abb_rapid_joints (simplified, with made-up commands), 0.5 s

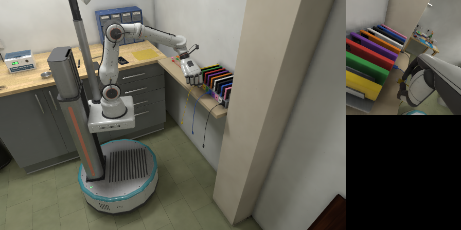R joints -12 7 107 -65 76 91, 616 -23 950, 16 1 -99, 22 -98 3, 1, tips 24 50 155, 26 81 157, 9 64 89, -14 61 80, -31 59 72. Torso joints 394. Base. Camera 232 -1282 1728, 14 78 -61, 98 -18 -1
MoveAbsJ [-12.2,7.1,106.8,-65.2,75.8,90.6], v10, fine, tool0;
g_MoveTo 1.4;
Set_thumb [24.2,49.9,154.9];
Set_index [25.6,81.1,157.0];
Set_middle [9.2,64.1,89.1];
Set_ring [-14.1,60.6,80.2];
Set_little [-31.4,59.4,72.3];
Set_torso [394.4];
Set_base [0.0,0.0,0.0];

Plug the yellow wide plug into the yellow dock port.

MoveAbsJ [-12.3,8.9,106.8,-65.4,74.1,92.8], v40, fine, tool0;
g_MoveTo 0.0;
Set_thumb [25.4,60.3,149.9];
Set_index [27.3,71.6,151.9];
Set_middle [9.2,64.1,89.0];
Set_ring [-14.5,60.1,80.6];
Set_little [-30.9,59.4,72.1];
Set_base [0.1,0.1,0.0];
